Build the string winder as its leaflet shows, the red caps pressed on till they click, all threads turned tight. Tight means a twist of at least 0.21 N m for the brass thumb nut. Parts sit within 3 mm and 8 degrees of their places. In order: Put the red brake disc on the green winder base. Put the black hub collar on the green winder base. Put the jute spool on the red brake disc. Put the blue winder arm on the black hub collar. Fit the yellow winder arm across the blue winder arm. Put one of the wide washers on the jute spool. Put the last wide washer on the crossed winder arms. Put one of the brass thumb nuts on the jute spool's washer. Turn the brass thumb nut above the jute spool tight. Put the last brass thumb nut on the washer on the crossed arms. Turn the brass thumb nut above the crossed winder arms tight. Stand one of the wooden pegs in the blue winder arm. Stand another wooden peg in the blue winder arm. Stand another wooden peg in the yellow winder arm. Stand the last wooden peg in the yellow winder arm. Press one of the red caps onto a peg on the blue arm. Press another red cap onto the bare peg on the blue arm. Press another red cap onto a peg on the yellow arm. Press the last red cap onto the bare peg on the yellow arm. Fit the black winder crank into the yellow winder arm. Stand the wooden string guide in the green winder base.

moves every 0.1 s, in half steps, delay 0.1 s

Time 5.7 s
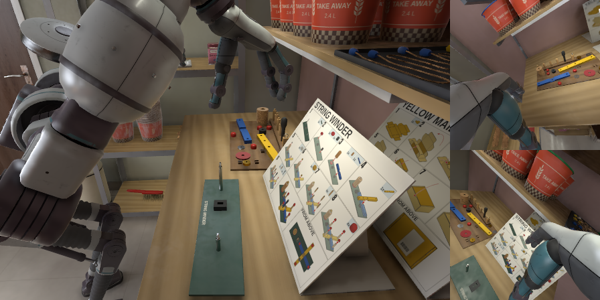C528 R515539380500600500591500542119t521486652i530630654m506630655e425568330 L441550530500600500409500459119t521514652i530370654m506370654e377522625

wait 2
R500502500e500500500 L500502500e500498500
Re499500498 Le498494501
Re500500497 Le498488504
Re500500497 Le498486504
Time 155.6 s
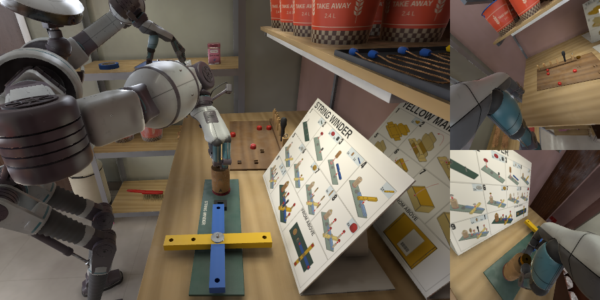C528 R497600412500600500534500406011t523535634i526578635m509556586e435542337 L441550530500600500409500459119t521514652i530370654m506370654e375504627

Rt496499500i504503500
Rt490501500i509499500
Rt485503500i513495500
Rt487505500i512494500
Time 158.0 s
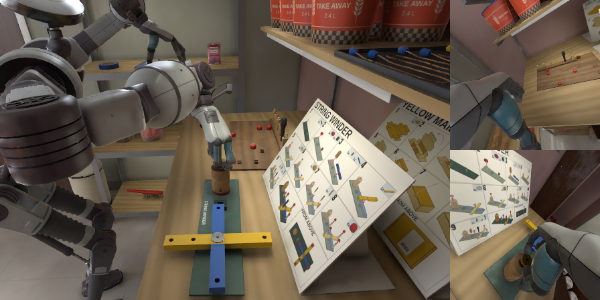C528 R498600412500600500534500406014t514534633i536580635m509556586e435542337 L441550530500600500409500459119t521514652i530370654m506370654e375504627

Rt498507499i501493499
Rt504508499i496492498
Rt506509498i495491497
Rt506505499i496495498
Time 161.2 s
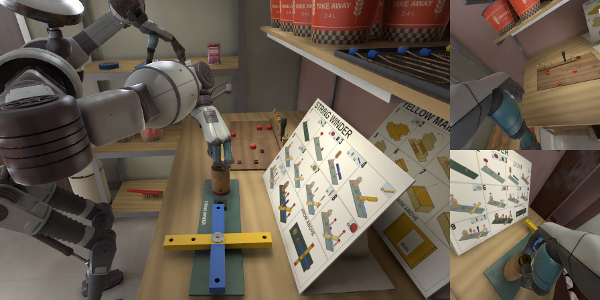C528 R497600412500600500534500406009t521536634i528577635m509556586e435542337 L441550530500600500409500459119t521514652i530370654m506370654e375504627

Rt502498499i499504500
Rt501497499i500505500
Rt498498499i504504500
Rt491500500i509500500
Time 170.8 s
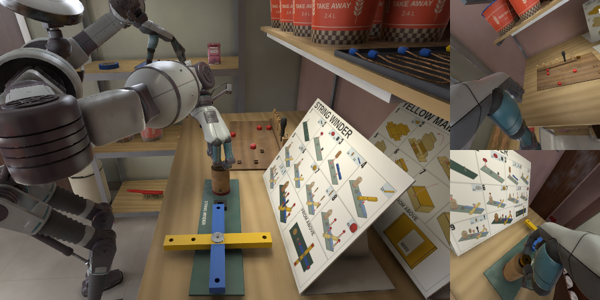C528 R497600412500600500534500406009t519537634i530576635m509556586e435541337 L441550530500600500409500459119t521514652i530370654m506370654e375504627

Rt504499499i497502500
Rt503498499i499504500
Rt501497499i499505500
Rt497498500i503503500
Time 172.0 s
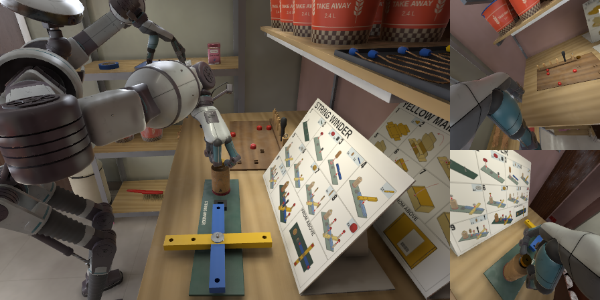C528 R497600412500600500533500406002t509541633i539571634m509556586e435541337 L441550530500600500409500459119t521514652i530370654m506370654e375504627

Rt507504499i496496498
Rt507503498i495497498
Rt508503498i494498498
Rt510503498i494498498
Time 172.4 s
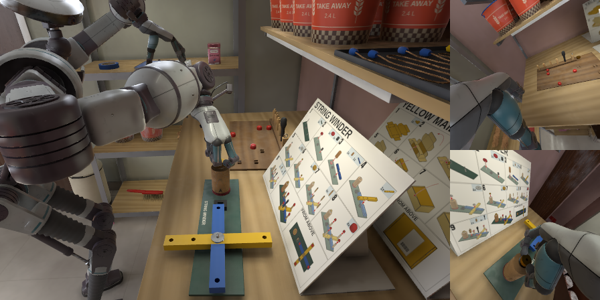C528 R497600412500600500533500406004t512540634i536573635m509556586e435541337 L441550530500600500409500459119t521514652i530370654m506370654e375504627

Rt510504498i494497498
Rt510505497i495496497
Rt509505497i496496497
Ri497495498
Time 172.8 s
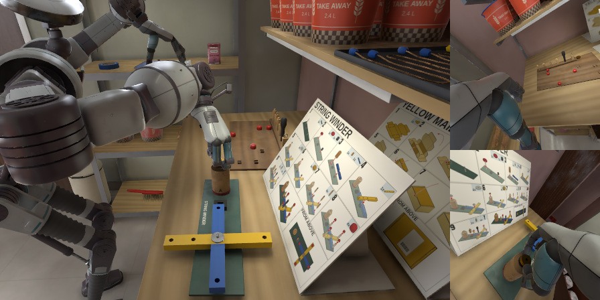C528 R497600412500600500534500406009t520537634i529576635m509556586e435541337 L441550530500600500409500459119t521514652i530370654m506370654e375504627

Rt503498499i498503500
Rt502497499i500505500
Rt500497499i502505500
Rt494499500i507502500
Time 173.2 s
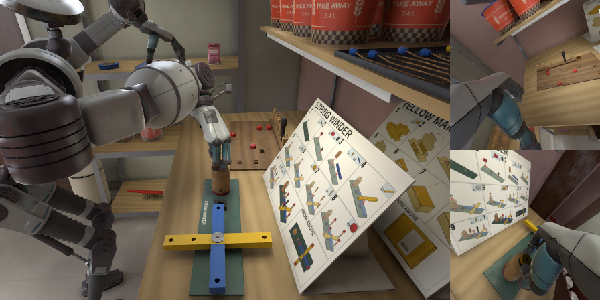C528 R497600412500600500534500406014t524534633i527580635m509556586e435541337 L441550530500600500409500459119t521514652i530370654m506370654e375504627

Rt487501500i511498500
Rt485505500i513494500
Rt489506500i509494500
Rt497507500i503493499
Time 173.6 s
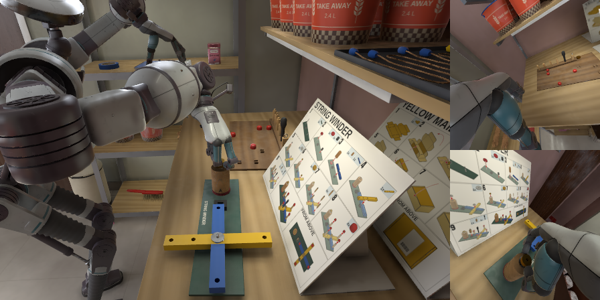C528 R498600412500600500533500406011t510535633i540578635m509556586e435541337 L441550530500600500409500459119t521514652i530370654m506370654e375504627

Rt503508499i497492498
Rt506509498i494491497
Rt506505499i495494498
Rt506504499
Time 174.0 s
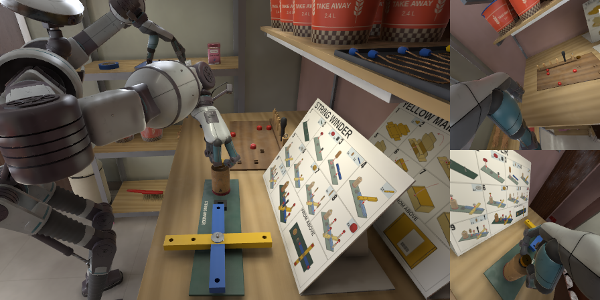C528 R497600412500600500533500406001t510542633i539571634m509556586e435541337 L441550530500600500409500459119t521514652i530370654m506370654e375504627

Rt507503499i496497498
Rt508503498i495497498
Rt509503498i494498498
Rt510503498i494497498
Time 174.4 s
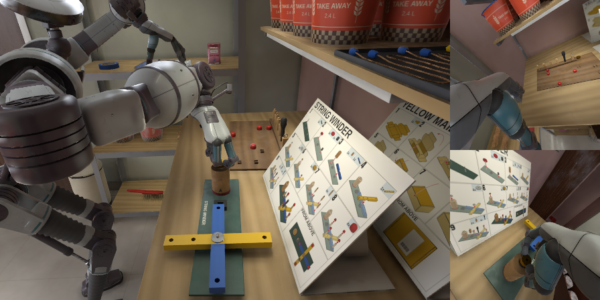C528 R497600412500600500533500406005t513539634i535573635m509556586e435541337 L441550530500600500409500459119t521514652i530370654m506370654e375504627

Rt510504497i494497497
Rt509505497i495496497
Rt508506497i497495498
Rt504498499i498502500
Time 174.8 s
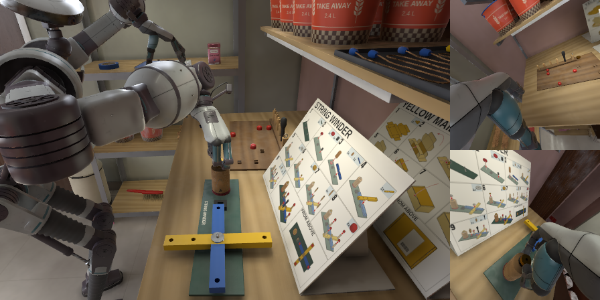C528 R497600412500600500534500406009t521536634i528577635m509556586e435541337 L441550530500600500409500459119t521514652i530370654m506370654e375504627

Rt502497499i499505500
Rt501497499i500505500
Rt496499500i504503500
Rt490501500i510499500
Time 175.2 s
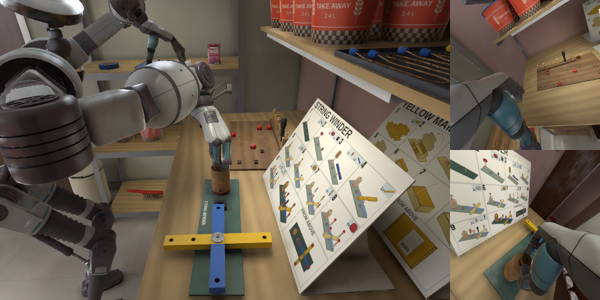C528 R498600412500600500533500406015t523533633i527581635m509556586e435541337 L441550530500600500409500459119t521514652i530370654m506370654e375504627

Rt486503500i514495500
Rt486505500i511494500
Rt493506500i505494500
Rt501508500i499492499
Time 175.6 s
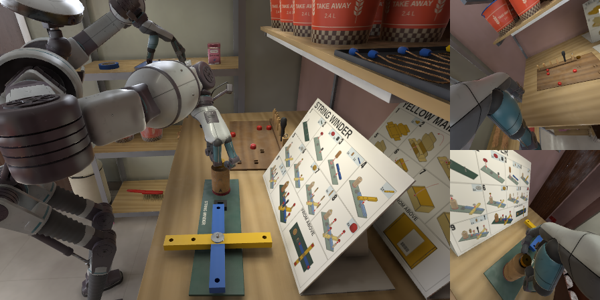C528 R497600412500600500533500406009t508536633i541577635m509556586e435541337 L441550530500600500409500459119t521514652i530370654m506370654e375504627

Rt506509499i495491498
Rt507507499
Rt506505499i496496498
Rt507503498
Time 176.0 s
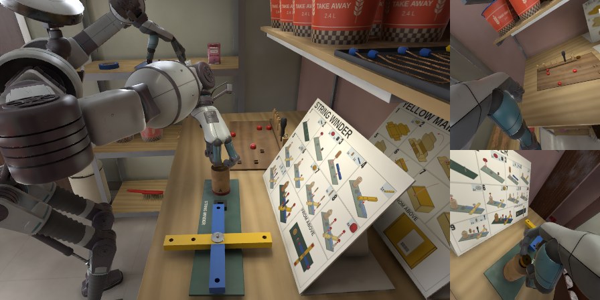C528 R497600412500600500533500406001t510542634i539571635m509556586e435541337 L441550530500600500409500459119t521514652i530370654m506370654e375504627

R502502499t508503498i495497497
Rt509503498i494497497
Rt510503498i494498498
Rt510504498i494497498
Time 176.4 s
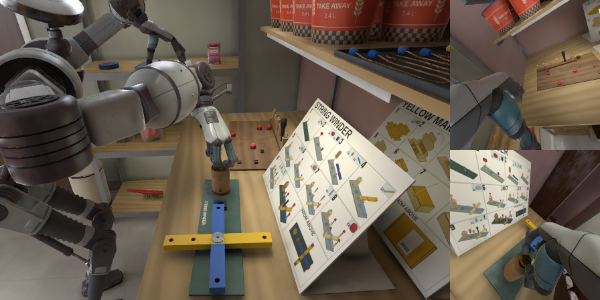C528 R497600412500600500534500406006t514538634i534574635m509556586e435542337 L441550530500600500409500459119t521514652i530370654m506370654e375504627

Rt510505497i495497497
Rt509506497i496496497
Rt505499499i497502500
Rt503498499i499504500
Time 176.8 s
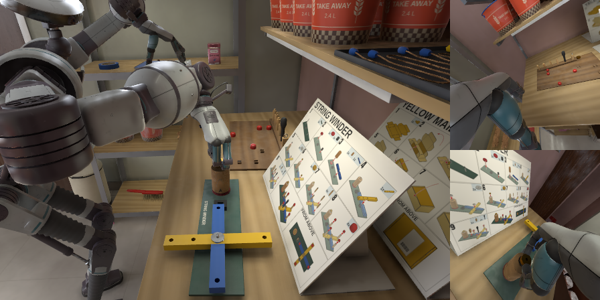C528 R497600412500600500534500406010t522536634i527577635m509556586e435542337 L441550530500600500409500459119t521514652i530370654m506370654e375504627

Rt502497499i500505500
Rt498498499i502504500
Rt492500500i507501500
Rt487502500i512497500
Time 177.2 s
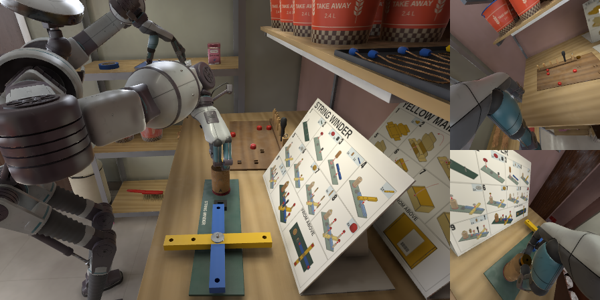C528 R498601412500600500533500406016t523533633i528582635m509556586e435541337 L441550530500600500409500459119t521514652i530370654m506370654e375504627

Rt486505500i513494500
Rt491506500i508493500
Rt498507499i501493499
Rt504509499i496491498
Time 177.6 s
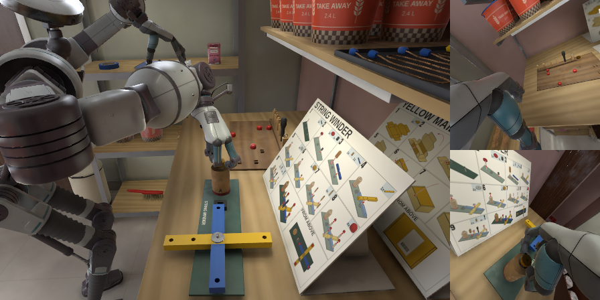C528 R498601412500600500533500406008t508538633i542576635m509556586e435541337 L441550530500600500409500459119t521514652i530370654m506370654e375504627

Rt506509498i495492497
Rt506506499i496495498
Rt506504499i496497498
Rt507503498i495497498
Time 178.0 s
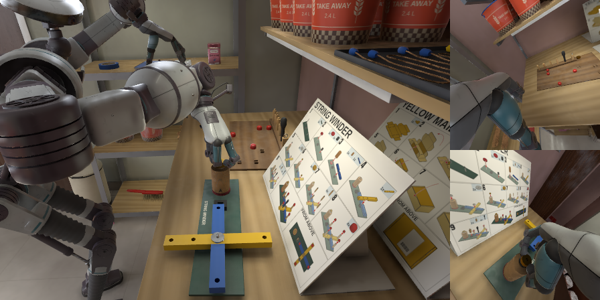C528 R497600412500600500533500406002t510541633i538571634m509556586e435541337 L441550530500600500409500459119t521514652i530370654m506370654e375504627

Rt509503498i495498498
Rt510503498i495498498
Rt510504498i494498498
Rt510505498i494497498
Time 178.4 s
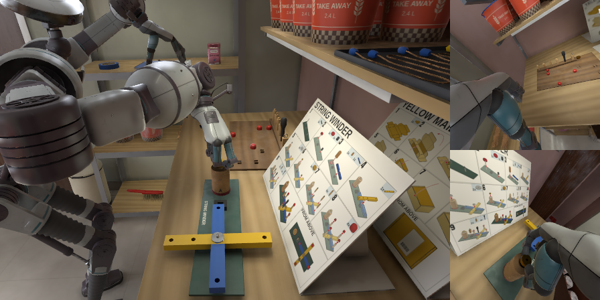C528 R497600412500600500534500406007t515537634i533574635m509556586e435542337 L441550530500600500409500459119t521514652i530370654m506370654e375504627

Rt509505497
Ri497495498
Rt503499499i498503500
Rt502497499i499505500
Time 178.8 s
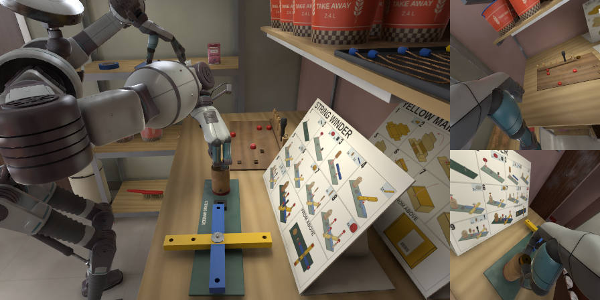C528 R497600412500600500534500406010t522536634i527577635m509556586e435542337 L441550530500600500409500459119t521514652i530370654m506370654e375504627

Rt501497499i501505500
Rt496499500i506503500
Rt489501500i511499500
Rt485504500i513495500
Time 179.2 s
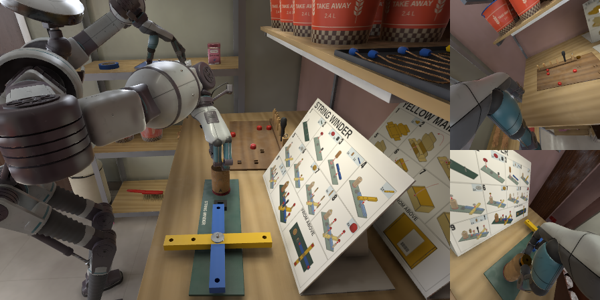C528 R498601412500600500533500406016t521533634i530582635m509556586e435541337 L441550530500600500409500459119t521514652i530370654m506370654e375504627

Rt488506500i510493500
Rt495507499i504493499
Rt502508499i498492498
Rt506509498i495491497
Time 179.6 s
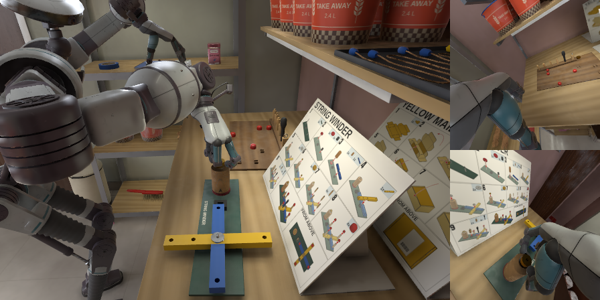C528 R498601412500600500533500406005t508539633i541574635m509556586e435541337 L441550530500600500409500459119t521514652i530370654m506370654e375504627

Rt507506499
Ri496496499
Rt507503499i496497499
Rt508503498i495498498
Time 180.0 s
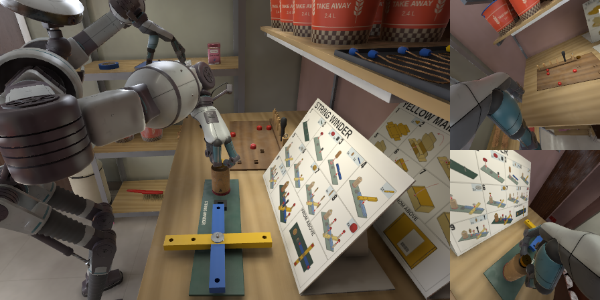C528 R497600412500600500533500406002t511541634i539571635m509556586e435541337 L441550530500600500409500459119t521514652i530370654m506370654e375504627

Rt509503498i494498498
Rt510504497i494498497
Rt510504498i494497498
Rt510505497i495497497
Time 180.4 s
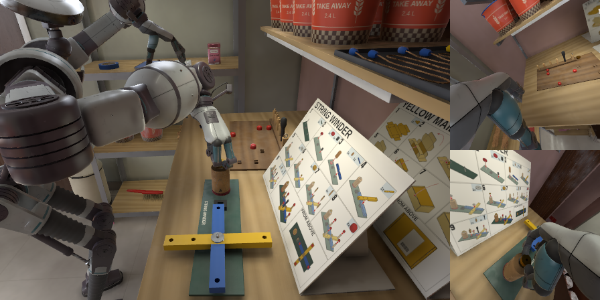C528 R497600412500600500534500406008t516537634i532575635m509556586e435542337 L441550530500600500409500459119t521514652i530370654m506370654e375504627

Ri496496498
Rt505499499i497502500
Rt503498499i499504500
Rt502497499i500505500
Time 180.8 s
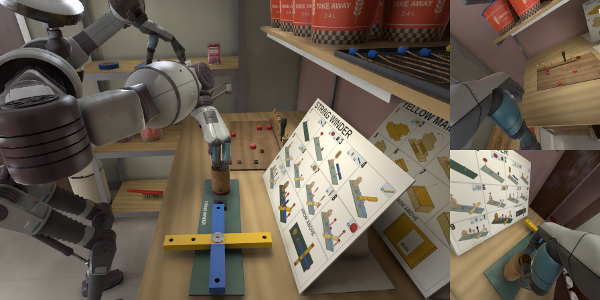C528 R497600412500600500534500406011t523535634i527578635m509556586e435542337 L441550530500600500409500459119t521514652i530370654m506370654e375504627

Rt497498499i503504500
Rt491500500i508500500
Rt486503500i513496500
Rt486505500i512494500
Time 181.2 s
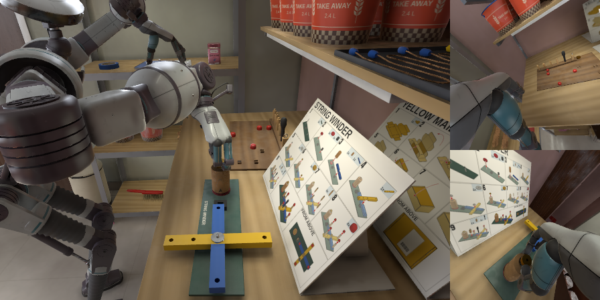C528 R498601412500600500533500406015t518533633i532581635m509556586e435541337 L441550530500600500409500459119t521514652i530370654m506370654e375504627

Rt492506500i507494500
Rt499507500i500493499
Rt505509499i496491498
Rt506509498i494492497
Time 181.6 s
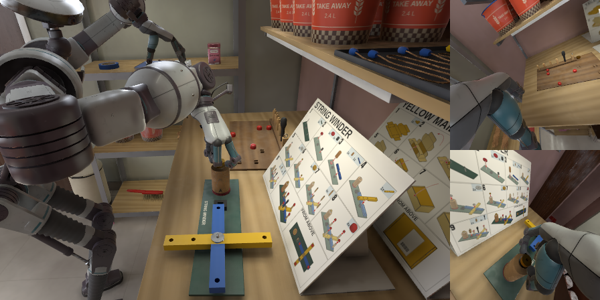C528 R498601412500600500533500406004t508540634i541573635m509556586e435541337 L441550530500600500409500459119t521514652i530370654m506370654e375504627

Rt507505498i496495498
Ri496497498
Rt508503498i496497498
Rt509503498i495498498
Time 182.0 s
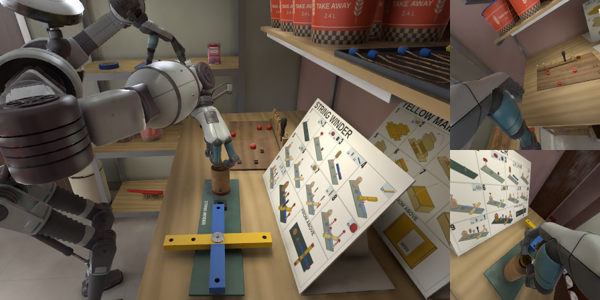C528 R497601412500600500533500406003t511540633i537572635m509556586e435542337 L441550530500600500409500459119t521514652i530370654m506370654e375504627

Rt510503498i494498498
Rt510504498i494498498
Rt510505498i495497498
Rt509505497i496496498
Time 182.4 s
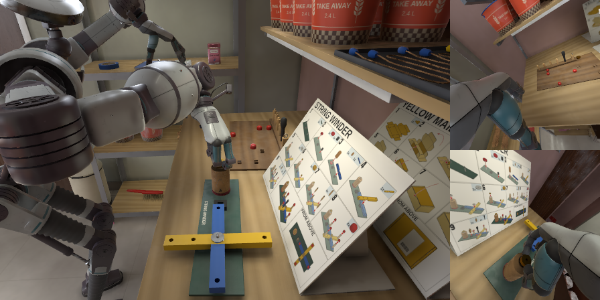C528 R497600412500600500534500406008t518537634i531576635m509556586e435542337 L441550530500600500409500459119t521514652i530370654m506370654e375504627

Ri497495498
Rt503498499i498503500
Rt502497499i499506500
Rt500497499i502505500
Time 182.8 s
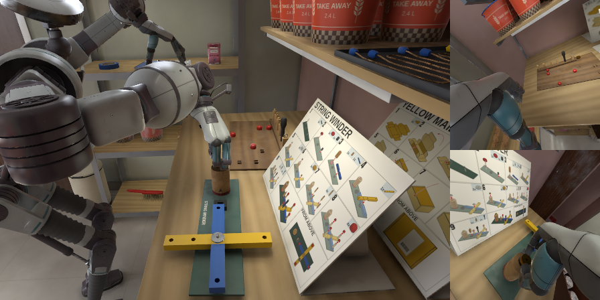C528 R497600412500600500534500406012t523534634i527578635m509556586e435542337 L441550530500600500409500459119t521514652i530370654m506370654e375504627

Rt494499500i506502500
Rt488502500i512498500
Rt485505500i513494500
Rt489506500i509494500
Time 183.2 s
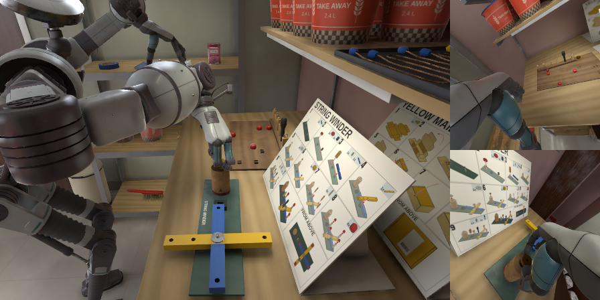C528 R498601412500600500533500406014t515533634i535580635m509556586e435541337 L441550530500600500409500459119t521514652i530370654m506370654e375504627

Rt496507499i502493499
Rt503508499i497492498
Rt506509498i495491497
Rt507506499i496494498
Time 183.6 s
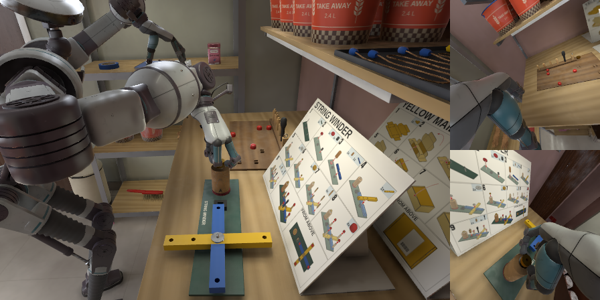C528 R498601412500600500533500406002t509541633i539571634m509556586e435541337 L441550530500600500409500459119t521514652i530370654m506370654e375504627

Rt506504499
Rt507503498i495497498
Rt508503498i494498498
Rt510503498i494498498
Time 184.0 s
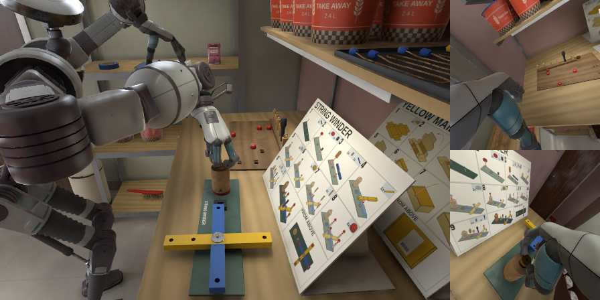C528 R497600412500600500533500406004t511540633i537572635m509556586e435542337 L441550530500600500409500459119t521514652i530370654m506370654e375504627

Rt510504498i494498498
Rt510505498i495497498
Rt509505497i495496497
Rt508506497
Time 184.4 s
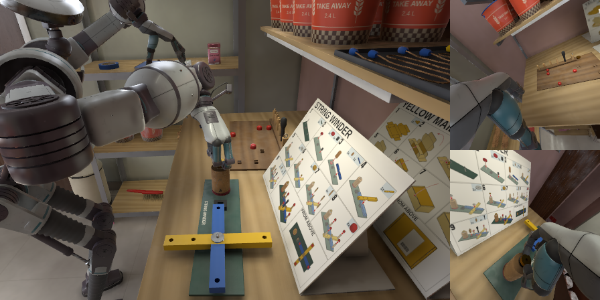C528 R497600412500600500534500406009t519537634i530576635m509556586e435542337 L441550530500600500409500459119t521514652i530370654m506370654e375504627

Rt504499499i497502500
Rt502497499i499505500
Rt501497499i500505500
Rt497498499i505503500
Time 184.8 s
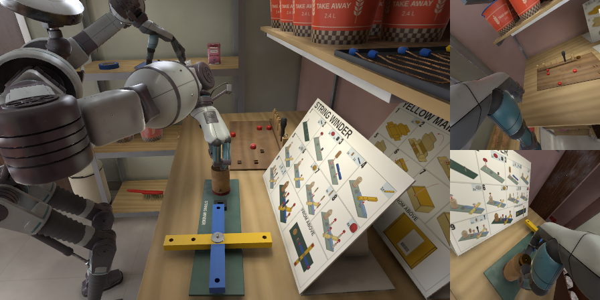C528 R497600412500600500534500406013t523534634i526580635m509556586e435541337 L441550530500600500409500459119t521514652i530370654m506370654e375504627

Rt491501500i510499500
Rt486504500i514495500
Rt486505500i511494500
Rt493506500i505494500
